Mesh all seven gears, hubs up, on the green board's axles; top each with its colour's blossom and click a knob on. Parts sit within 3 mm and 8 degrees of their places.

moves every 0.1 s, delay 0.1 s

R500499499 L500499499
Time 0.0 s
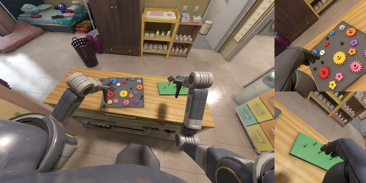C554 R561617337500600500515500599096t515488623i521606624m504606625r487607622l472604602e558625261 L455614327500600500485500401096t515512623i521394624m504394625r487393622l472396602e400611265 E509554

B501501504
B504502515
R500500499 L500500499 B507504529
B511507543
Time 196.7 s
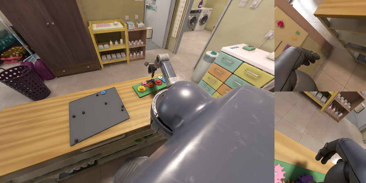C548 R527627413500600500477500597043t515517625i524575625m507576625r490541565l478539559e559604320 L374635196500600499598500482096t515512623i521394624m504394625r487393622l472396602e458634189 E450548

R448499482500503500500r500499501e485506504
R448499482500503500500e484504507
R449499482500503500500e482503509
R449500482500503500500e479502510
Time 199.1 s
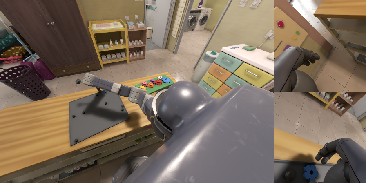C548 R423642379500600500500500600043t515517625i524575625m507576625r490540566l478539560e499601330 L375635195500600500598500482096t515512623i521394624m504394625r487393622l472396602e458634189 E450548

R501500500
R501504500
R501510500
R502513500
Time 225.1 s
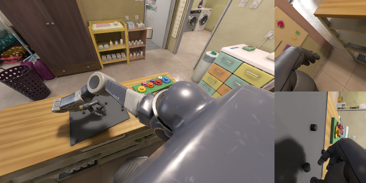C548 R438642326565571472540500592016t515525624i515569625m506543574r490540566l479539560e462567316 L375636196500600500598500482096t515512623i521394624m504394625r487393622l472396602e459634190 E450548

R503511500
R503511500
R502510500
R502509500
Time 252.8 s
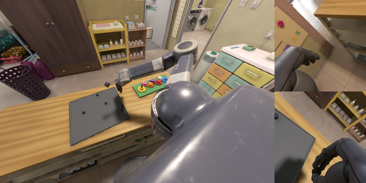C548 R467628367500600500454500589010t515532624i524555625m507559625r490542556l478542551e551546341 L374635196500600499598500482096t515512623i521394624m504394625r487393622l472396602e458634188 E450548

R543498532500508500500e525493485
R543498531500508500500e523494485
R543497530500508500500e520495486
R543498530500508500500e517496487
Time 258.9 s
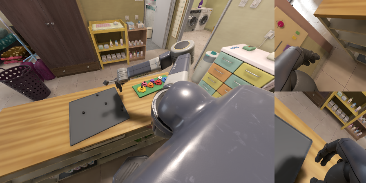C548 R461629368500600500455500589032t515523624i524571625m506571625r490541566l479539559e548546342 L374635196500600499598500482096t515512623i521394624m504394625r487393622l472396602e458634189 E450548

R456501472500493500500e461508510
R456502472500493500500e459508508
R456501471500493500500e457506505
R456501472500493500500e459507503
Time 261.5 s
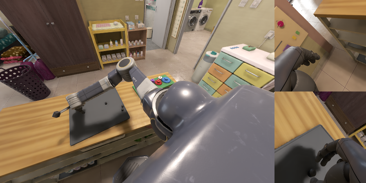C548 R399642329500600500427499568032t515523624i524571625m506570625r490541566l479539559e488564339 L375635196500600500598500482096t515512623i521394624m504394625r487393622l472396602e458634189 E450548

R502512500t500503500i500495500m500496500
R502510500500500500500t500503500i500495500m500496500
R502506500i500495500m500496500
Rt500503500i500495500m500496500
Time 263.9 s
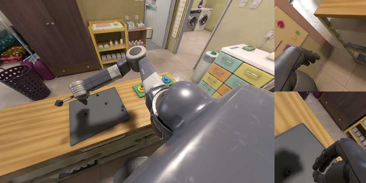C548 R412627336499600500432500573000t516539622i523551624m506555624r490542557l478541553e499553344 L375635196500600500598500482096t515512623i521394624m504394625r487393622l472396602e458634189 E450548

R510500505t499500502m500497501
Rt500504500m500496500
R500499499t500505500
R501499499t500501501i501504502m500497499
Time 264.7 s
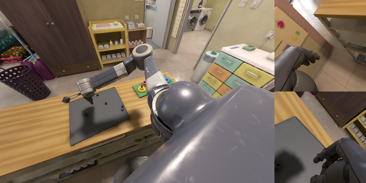C548 R417627339500600500434500575023t514520628i524577629m505539604r490540566l478539560e506551346 L375635195500600499598500482096t515512623i521394624m504394625r487393622l472396602e458634189 E450548

Rt501476496i495520495
Ri496510497
Rm500502497
Rt500502501i498499500m500502497
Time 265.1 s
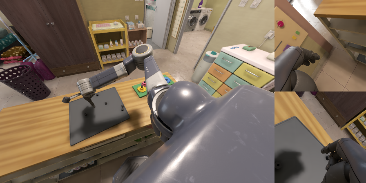C548 R417627339500600500434500575069t515489623i516604625m506541578r490540566l478539560e506551346 L375635196500600500598500482096t515512623i521394624m504394625r487393622l472396602e458634189 E450548

R498501497503499498500t500511501i499488501m500502497
R495503493507498495500t500516501i500484501
R491504490510497491500t500512500i500487500
R489506488512496489500t500507500i500489500
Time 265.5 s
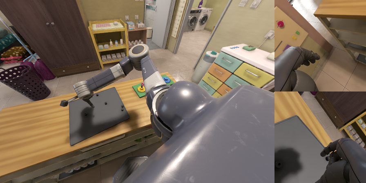C548 R416628337505600506432499574053t515499624i515591625m506544574r490540566l478539560e502551345 L375635195500600499598500482096t515512623i521394624m504394625r487393622l472396602e458634189 E450548

R489507486512496488500i500487500e461497483
R490507486513496488500t500502498i500488500e461498480
R490506487513496488500t500509500i500488500e461502477
R490507487513496488500t500512500i500495500e464505476
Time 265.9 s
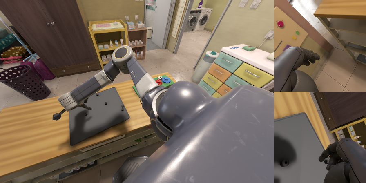C548 R412631333522594526427498569040t515505624i515576625m506544574r490540566l478539560e486550337 L375635196500600499598500482096t515512623i521394624m504394625r487393622l472396602e458634189 E450548

R489507487513495488500t500511500i500495500e467507475
R489508487513495489500t500510500i500496500e467509472
R491509488513496489500t500510500
R492510489513496489500t500502499i500496499l501500500
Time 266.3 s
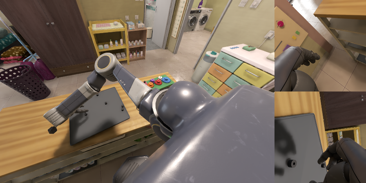C548 R407634328535582545423498563023t515519625i515570626m506544574r490540566l478539560e471553326 L375635196500600500598500482096t515512623i521394624m504394625r487393622l472396602e458634189 E450548

R493513490510496490500t499500500i500499500
R494516492507497493500t500501500i500499500
R497517495504499497500t500507499i500496499m500500499r500500499l500500499
R500516498t500501500i499500500r500499500
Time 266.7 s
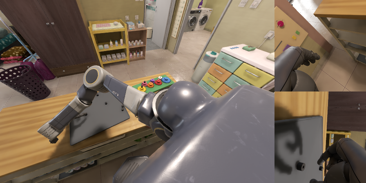C548 R404640325543570557420500560019t515522624i516568625m506544574r490540566l479539560e461560315 L375635196500600500598500482096t515512623i521394624m504394625r487393622l472396602e458634189 E450548

R501510500t500502500i500499500m500500501l500500501
R501504500500499500500t500504499i500496499m500500499r500500499l500500499
Rt500501500i499500500m500500501r500500501l500500501
Ri500502500
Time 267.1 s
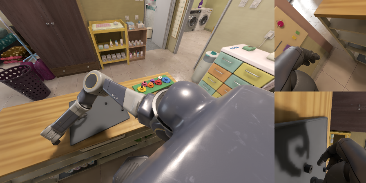C548 R404644325543569558419500559013t515526624i516565625m506543573r490540565l478539559e460564313 L375635196500600500598500482096t515512623i521394624m504394625r487393622l472396602e458634189 E450548

Rr500500501
R502502501
R502508501e498504497
R502511501e499506497
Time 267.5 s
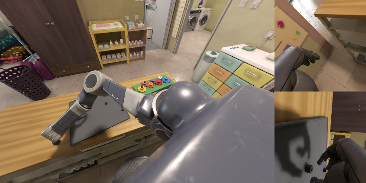C548 R404644325543569558419500559016t515525624i516568625m506543574r490540566l478539560e460564313 L375635196500600500598500482096t515512623i521394624m504394625r487393622l472396602e458634189 E450548

R502511501e500512499
R502507501
hold
R501499500
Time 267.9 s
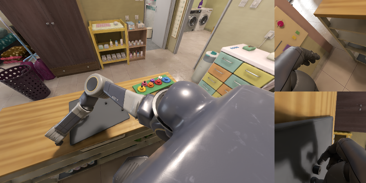C548 R404648325543569558419500559016t515525624i516568625m506544574r490540566l478539560e460567313 L375635196500600500598500482096t515512623i521394624m504394625r487393622l472396602e458634189 E450548

hold
Rt500502500
Rt500505500i499497500
hold
Rt500504500i500497500
Rt500504500i500496500
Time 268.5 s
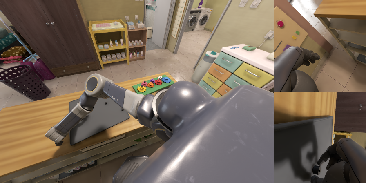C548 R404648325543569558419500559011t515529624i515566625m506543574r490540566l478539560e460567313 L375635196500600500598500482096t515512623i521394624m504394625r487393622l472396602e458634189 E450548

hold
Rt500503500i500496500
Rt500504500i501496500
Ri500498500
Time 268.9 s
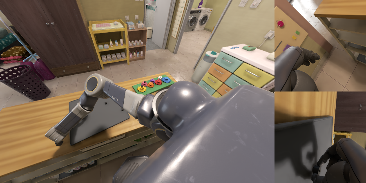C548 R404648325543569558419500559006t515532624i515563625m506543574r490540566l478539560e460567313 L375635196500600500598500482096t515512623i521394624m504394625r487393622l472396602e458634189 E450548

Rt500503499i500497499m500500499l501500499
Rt501507498i501493498m500500497r500500497l501500497
Rt501507497i501492497
Rt501508498i501492498m500500497r500500497l501500497
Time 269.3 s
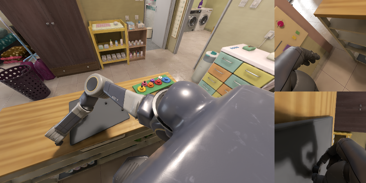C548 R404648325543569558419500559004t515533624i515562625m506544573r490540566l479539559e460567313 L375635196500600500598500482096t515512623i521394624m504394625r487393622l472396602e458634189 E450548

Rt501508498i501492498m500500497r500500497l501500497
Rm500500497r500500497
Rm500500497r500500497l500500498
Rm500500497r500500497l500500498
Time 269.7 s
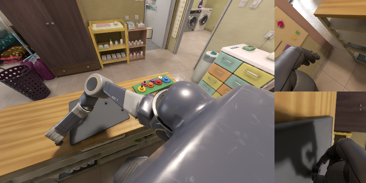C548 R404648325543569558419500559004t515533624i515561625m506544569r490540561l479539555e460567313 L375635196500600500598500482096t515512623i521394624m504394625r487393622l472396602e458634189 E450548

hold
R502497500499500501500m500500497r500501498l500501498
R502492501498500502500
R502491502494500505500m500500497r500501498
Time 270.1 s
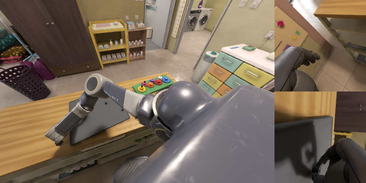C548 R405648325543570558419500559004t515534624i515561625m506544566r491540559l479539553e460567313 L375635196500600500598500482096t515512623i521394624m504394625r487393622l472396602e458634189 E450548

R502494502489500509500
R502496502486500511500m500501498r499501499l500501499
R503497502485501511500
R503498502485500510500e523494524
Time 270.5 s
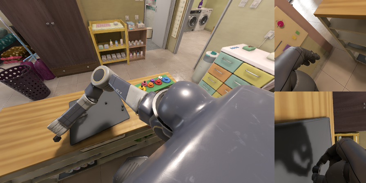C548 R404646325534582547419499559004t515534624i515561625m507544563r490541557l479540552e466563322 L375635196500600500598500482096t515512623i521394624m504394625r487393622l472396602e458634189 E450548

R503498502485500510500r500502499l500501499
R503499502485500511500
R503499502486500511500e526502520
R503499502486500511500
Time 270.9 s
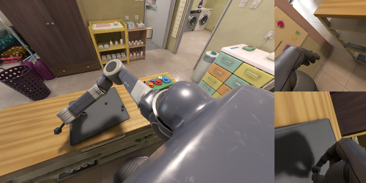C548 R405646325520594527420500559004t515534624i515561625m507545563r490542556l478542551e477562332 L375636196500600500598500482096t515512623i521394624m504394625r487393622l472396602e458634190 E450548

R502499502485500511500
R503499502485500511500e529505516
R503499503486500511500
R503500503486500511500
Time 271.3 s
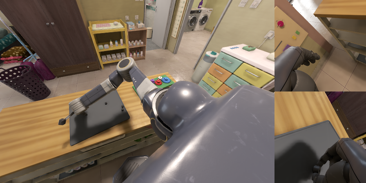C548 R405646325504600505419500559004t515534624i515561625m507545563r490543556l478542551e490564340 L375636195500600500598500482096t515512623i521394624m504394625r487393622l472396602e458634189 E450548

R503500502485500510500
R503500502485500510500
R503500502486500511500e526511506
R502500502486500511500
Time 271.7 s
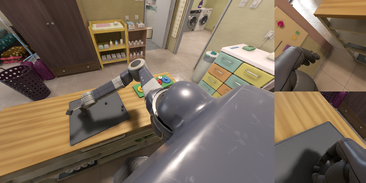C548 R405646326488598483420501559004t515534624i515561625m507545563r490543556l478542551e502569344 L375635196500600500598500482096t515512623i521394624m504394625r487393622l472396602e458634189 E450548

R502501502485500511500
R502502502486500510500
R503503501487500510500
R502505501491500507500
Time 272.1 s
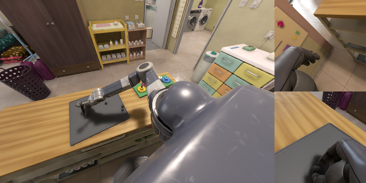C548 R405646326473589463419500559004t515534624i515561625m507545563r490543556l478542551e512574346 L375635196500600500598500482096t515512623i521394624m504394625r487393622l472396602e458634189 E450548

R501506500e501501500
R501504499e498500500
R501502499e499500500
Re500499500
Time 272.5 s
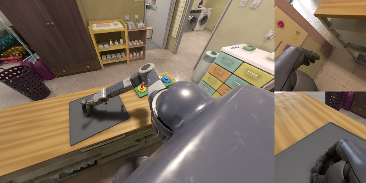C548 R405648326468584456419500559004t515534624i515561625m507545563r490543556l478542551e514575346 L375635195500600499598500482096t515512623i521394624m504394625r487393622l472396602e458634189 E450548

hold
Ri501494498
Rt501504499i501497499
Rt500499500i500501500
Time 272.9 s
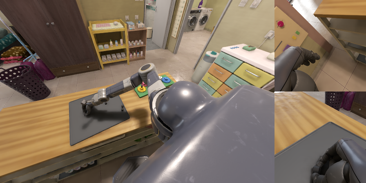C548 R405649326468584456419500559004t515534624i515561625m507545563r490543556l478542551e514575346 L375635196500600499598500482096t515512623i521394624m504394625r487393622l472396602e458634189 E450548

Rt500498500i500501500
Rt500497500i500502500
Rt500496500i500504500
Rt500493500i500506500m500500502r500498502l500499501
